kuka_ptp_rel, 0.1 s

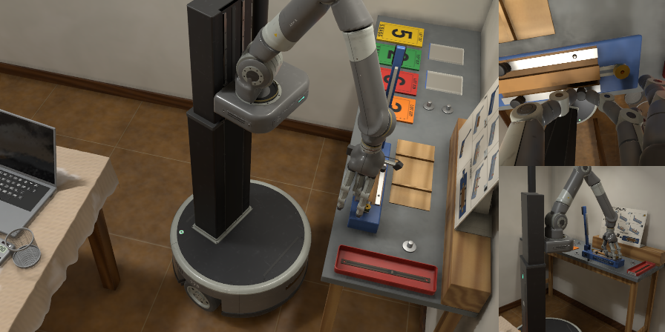R joints -18 25 -22 128 8 35 53, 476 -14 88, 0 -1 -100, 20 -98 1, 11, tips 0 -19 175, 30 95 176, 0 15 177, -30 95 176. Torso joints 783. Base. Camera 921 -1196 1495, -40 54 -74, 79 61 2

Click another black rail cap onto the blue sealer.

GRIP(0.1)
SET_thumb({thumb_x 0.0, thumb_y -6.1, thumb_z 2.1})
SET_middle({middle_x 0.0, middle_y 9.1, middle_z 3.6})
